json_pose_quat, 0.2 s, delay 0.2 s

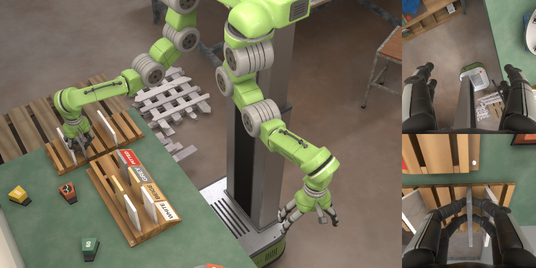R 538 -197 79, 0 -14 -99, 100 -1 0, 3, tips 19 -8 146, 18 11 146, -18 11 146, -18 -8 146. L 135 578 217, 0 0 -100, 91 -41 0, 126, tips 18 74 147, 18 -74 147, -18 -74 147, -18 74 147. Base. Camera 776 1118 1447, -34 -59 -73, -85 53 -4
{"right": {"position": [0.538, -0.197, 0.079], "rotation": [0.049, 0.709, 0.702, -0.052], "gripper": 0.003, "thumb": [0.019, -0.008, 0.146], "index": [0.018, 0.011, 0.146], "middle": [-0.018, 0.011, 0.146], "ring": [-0.018, -0.008, 0.146]}, "left": {"position": [0.135, 0.578, 0.217], "rotation": [0.002, 0.839, 0.545, -0.002], "gripper": 0.126, "thumb": [0.018, 0.074, 0.147], "index": [0.018, -0.074, 0.147], "middle": [-0.018, -0.074, 0.147], "ring": [-0.018, 0.074, 0.147]}, "base": [0.000, 0.000, 0.000]}

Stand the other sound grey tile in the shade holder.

{"right": {"position": [0.537, -0.194, 0.107], "rotation": [0.042, 0.709, 0.703, -0.044], "gripper": 0.000, "thumb": [0.019, 0.015, 0.132], "index": [0.018, -0.025, 0.124], "middle": [-0.018, -0.022, 0.126], "ring": [-0.018, 0.025, 0.123]}}
